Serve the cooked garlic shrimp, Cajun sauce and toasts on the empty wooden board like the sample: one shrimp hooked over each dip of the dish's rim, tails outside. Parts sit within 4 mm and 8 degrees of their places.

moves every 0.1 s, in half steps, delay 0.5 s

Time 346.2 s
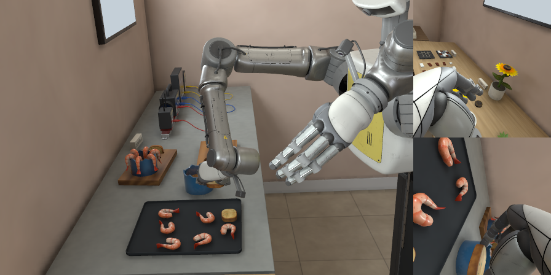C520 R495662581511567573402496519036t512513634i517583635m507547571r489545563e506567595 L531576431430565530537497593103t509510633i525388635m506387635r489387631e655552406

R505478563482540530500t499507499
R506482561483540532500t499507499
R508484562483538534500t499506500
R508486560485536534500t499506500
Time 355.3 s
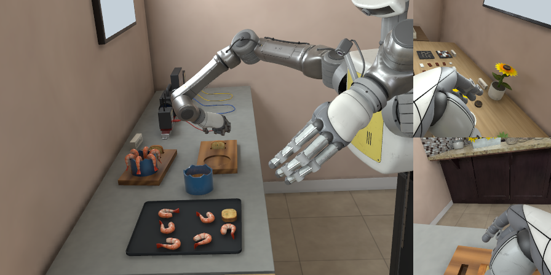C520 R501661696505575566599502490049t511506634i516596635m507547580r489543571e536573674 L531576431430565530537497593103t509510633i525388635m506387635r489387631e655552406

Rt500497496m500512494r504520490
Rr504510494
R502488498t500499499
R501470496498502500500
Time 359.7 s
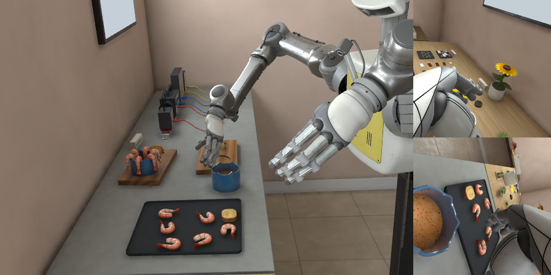C520 R487657618444582488521500402104t507476626i525626627m506626627r489627623e568570693 L531576431430565530537497593103t509510633i525388635m506387635r489387631e655552406

R504524501
R504508501
hold
hold
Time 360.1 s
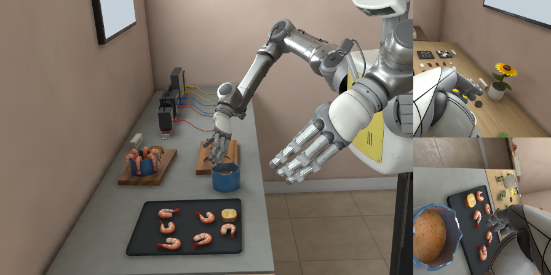C520 R494656619444582488521500402104t507476626i525626627m506626627r489627623e572570695 L531576431430565530537497593103t509510633i525388635m506387635r489387631e654552406

hold
R510482499
R522464501
R540454503
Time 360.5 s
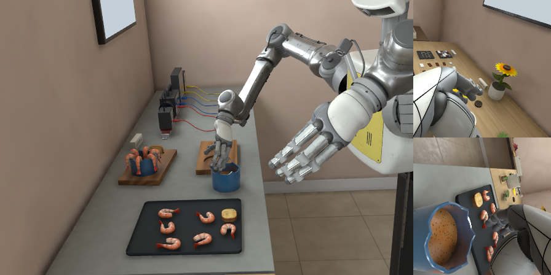C520 R495663619444582488521500402104t507476626i525626627m506626627r489627623e571573695 L531576431430565530537497593103t509510633i525388635m506387635r489387631e654552406

R552456503
R550474503
R540498503
R524522503
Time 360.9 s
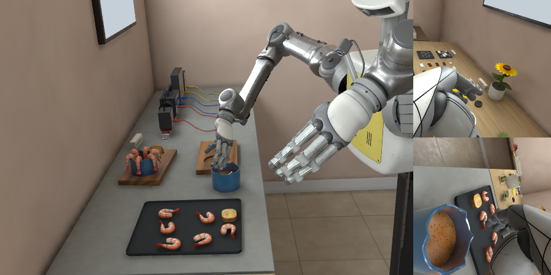C520 R496660619444582488521500402104t507476626i525626627m506626627r489627623e572572695 L530576431430565530537497593103t509510633i525388635m506387635r489387631e654552406

R514540502
R508542501
R504534501
R504518501
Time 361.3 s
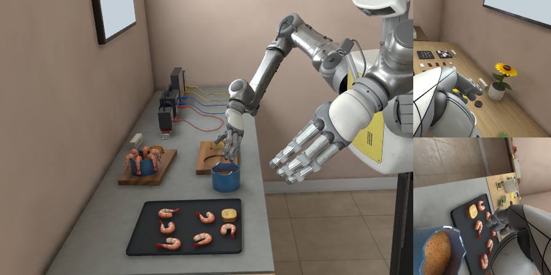C520 R506654620444582488521500402104t507476626i525626627m506626627r489627623e581564696 L531576431430565530537498593103t509510633i525388635m506387635r489387631e654552406

hold
hold
hold
R500514500
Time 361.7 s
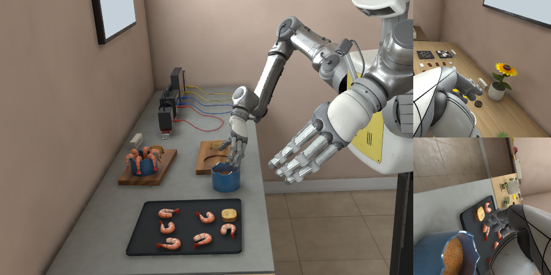C520 R508661620444582488521500402104t507476626i525626627m506626627r489627623e581567696 L530576431430565530537497593103t509510633i525388635m506387635r489387631e654552405

R500530500
R502534500
R502532500
R502526498
R502522498
